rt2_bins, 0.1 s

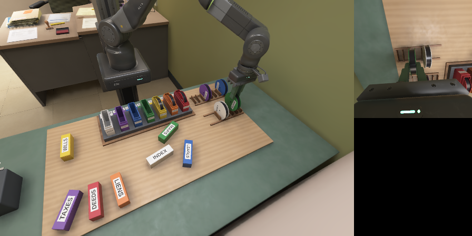R 569 382 131, 0 0 -100, 2 -100 0, 17. Base. Camera 942 -89 575, -59 31 -75, 42 91 4

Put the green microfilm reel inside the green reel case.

0 126 121 144 130 128 128 221 128 128 128
